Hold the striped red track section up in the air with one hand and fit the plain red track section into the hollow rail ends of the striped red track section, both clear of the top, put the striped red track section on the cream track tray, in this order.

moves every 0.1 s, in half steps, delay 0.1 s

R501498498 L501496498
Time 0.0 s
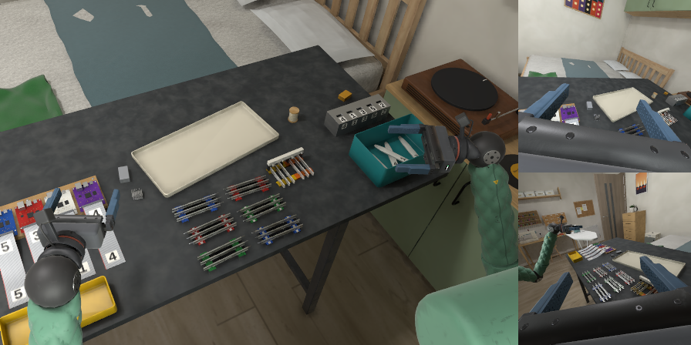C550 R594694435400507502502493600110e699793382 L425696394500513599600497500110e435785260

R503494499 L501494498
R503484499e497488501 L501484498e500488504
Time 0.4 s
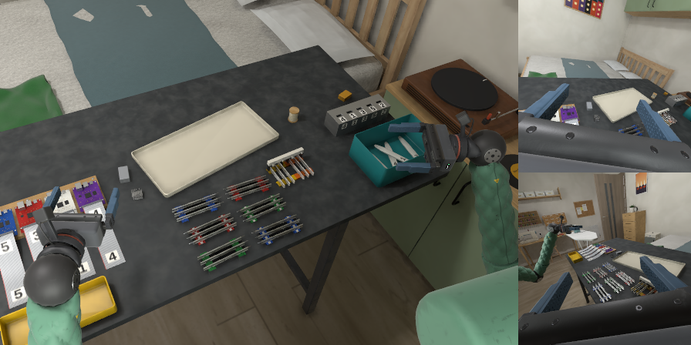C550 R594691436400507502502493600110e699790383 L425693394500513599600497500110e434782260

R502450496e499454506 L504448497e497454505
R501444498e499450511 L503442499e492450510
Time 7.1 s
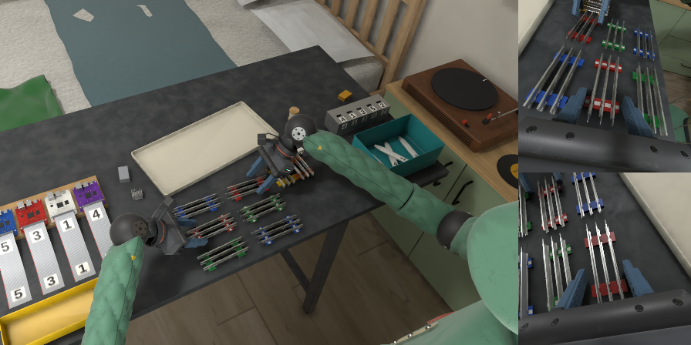C550 R515763458446580474457500590058e652747411 L479763415569560541551500414058e440750267

R503496499500500500460 L501498498500500500460
R503496499500500500460 L502498501500500500460
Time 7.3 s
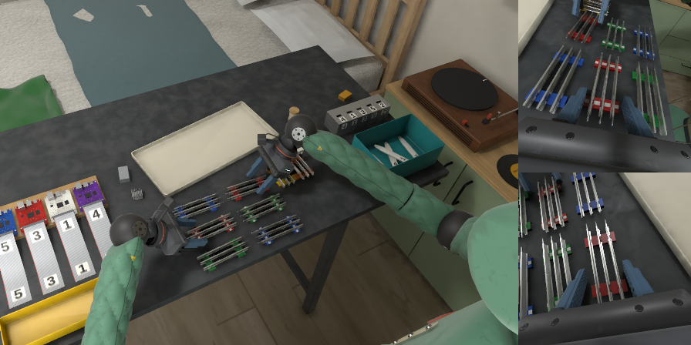C550 R515763458446580474457500590058e652747411 L479763415569560541551500414058e440750267

R503496499500500500460 L502496501500500500460
R503496499500500500460 L503496499500500500460
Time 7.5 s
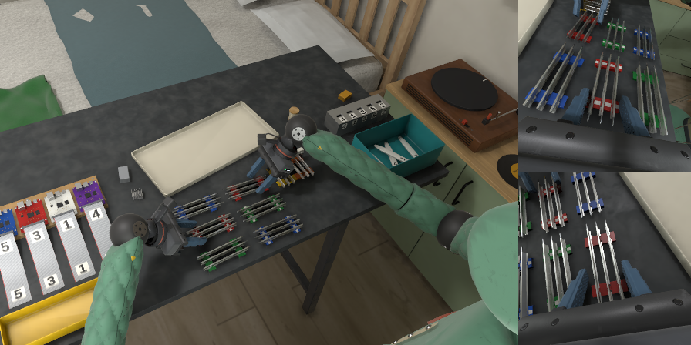C550 R515763458446580474457500590038e652747411 L479763415569560541551500414038e440750267

R503498499500500500462 L502496496500500500490
L503496499500500500490
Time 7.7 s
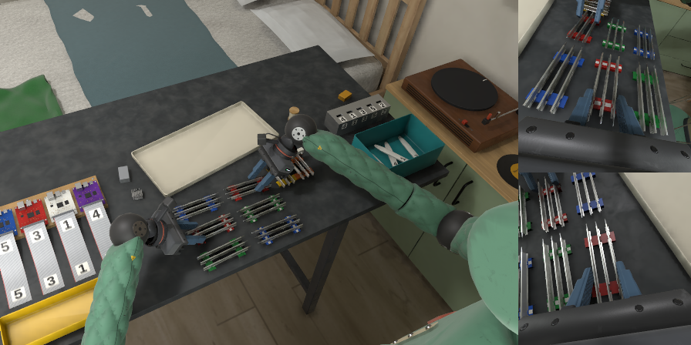C550 R515763458446580474457500590038e652747412 L479763415569560541551500414037e439750267

L503496499500500500490
hold
hold
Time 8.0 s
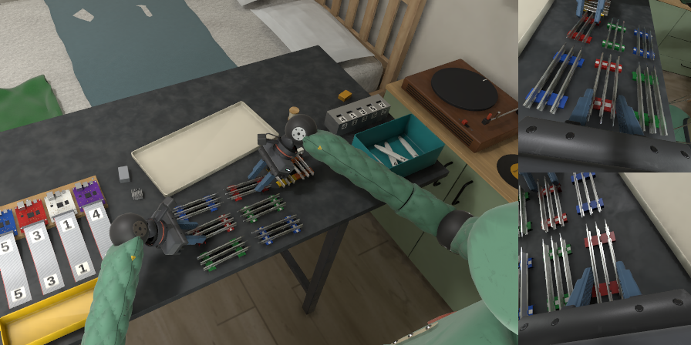C550 R515763458446580474457500590038e652747411 L479763415569560541551500414037e440750267

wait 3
R501490498 L501486498
R501478498 L501470498e498500515
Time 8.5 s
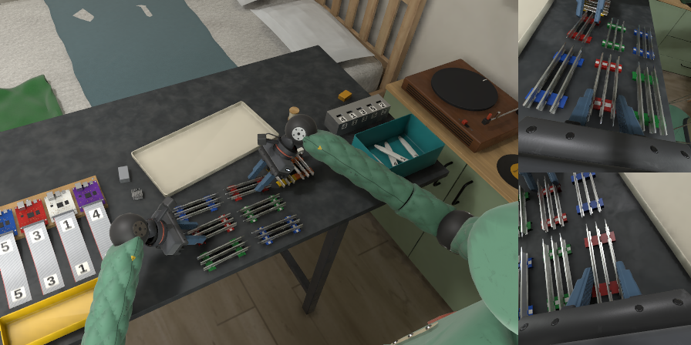C550 R515763458446580474457500590038e652747412 L479762415569560541551500414037e439749267

R503460499 L503444499e493494521
R502446501 L503426504e486488529
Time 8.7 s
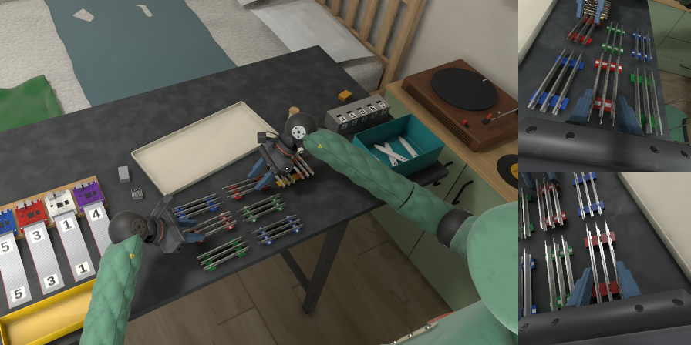C550 R515759458446580474457500590038e652746413 L479757415569560541551500414037e438749268

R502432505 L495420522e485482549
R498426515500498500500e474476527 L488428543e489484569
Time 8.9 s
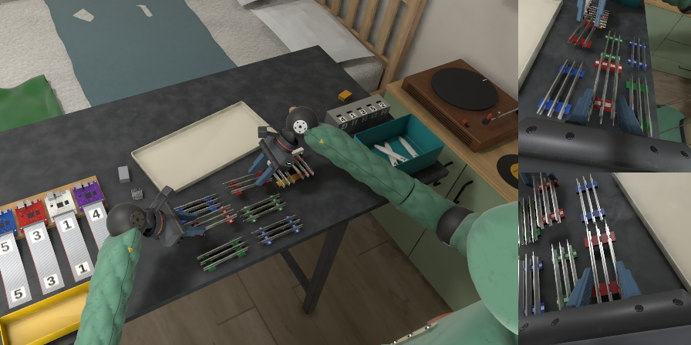C550 R515753459446580474457500590038e651744415 L479749417569560541551500414037e436747271

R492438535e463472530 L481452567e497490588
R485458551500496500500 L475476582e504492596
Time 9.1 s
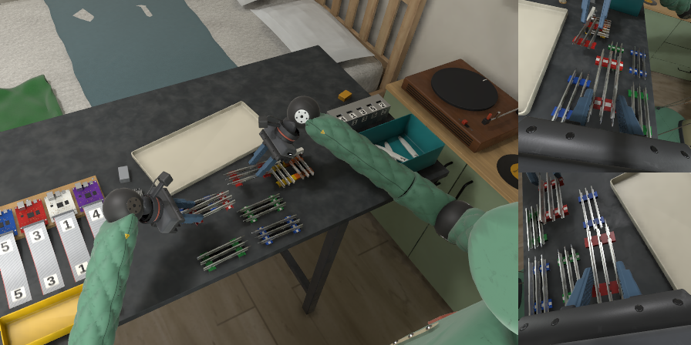C550 R514746462446580474456500590038e648741418 L477744423569560541551500414037e436745279

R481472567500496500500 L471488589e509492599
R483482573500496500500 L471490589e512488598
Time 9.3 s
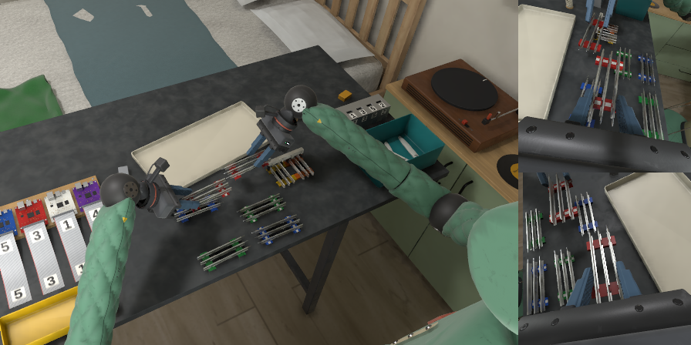C550 R512743469447580472454500589038e644737421 L473743433569560541551500414037e436744289

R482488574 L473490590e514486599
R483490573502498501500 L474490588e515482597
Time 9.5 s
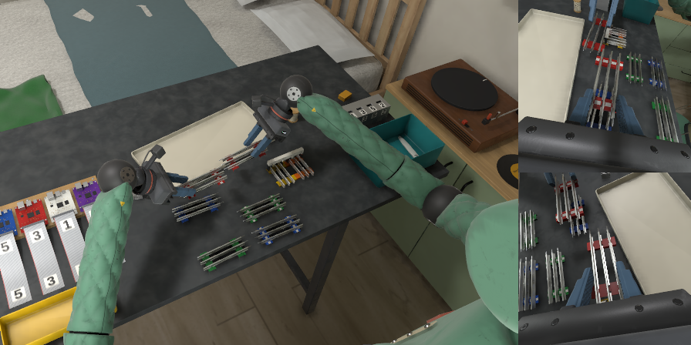C550 R510743477447580471453501588038e639734424 L470742443569560541551500414037e437743298

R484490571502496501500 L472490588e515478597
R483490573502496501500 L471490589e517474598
